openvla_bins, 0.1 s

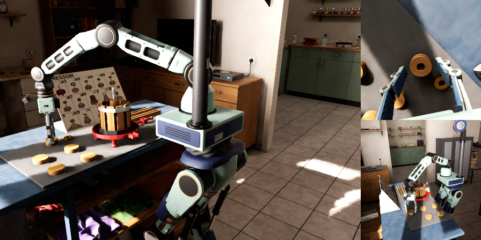R -571 71 1340, -1 94 33, -33 -32 89, 72. Base. Camera 1363, 1 -94 -33

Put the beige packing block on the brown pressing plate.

128 131 129 128 128 128 133 128 128 128
